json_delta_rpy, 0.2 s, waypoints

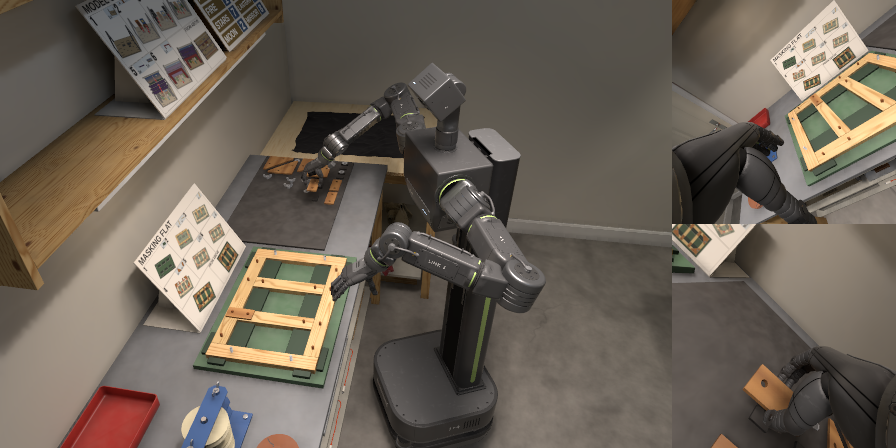R 365 -487 97, 0 0 -100, 92 -39 0, 33, tips 13 15 104, 20 61 105, 5 61 105, -9 35 48, -18 34 44. L 421 330 284, 0 0 -100, -96 26 0, 81, tips 13 10 103, 18 -89 104, 3 -90 105, -11 -90 102, -24 -88 86. Base. Camera 677 1287 1243, -18 -78 -60, -97 24 -3

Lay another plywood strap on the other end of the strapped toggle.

{"right": {"position": {"x": 24.9, "y": 60.3, "z": 13.5}, "rotation": {"roll": 0.0, "pitch": 0.0, "yaw": 8.5}, "grip": 0.23, "thumb": {"thumb_x": 0.9, "thumb_y": 17.2, "thumb_z": -3.6}, "index": {"index_x": -0.8, "index_y": -8.5, "index_z": -1.9}, "middle": {"middle_x": -0.6, "middle_y": -8.7, "middle_z": -2.3}, "ring": {"ring_x": -0.3, "ring_y": 0.2, "ring_z": -0.4}, "little": {"little_x": 0.0, "little_y": 1.0, "little_z": -1.0}}, "left": {"position": {"x": 0.3, "y": 0.0, "z": -0.2}}, "base": {"forward": -0.1, "left": -0.1, "turn_left": 0.0}}
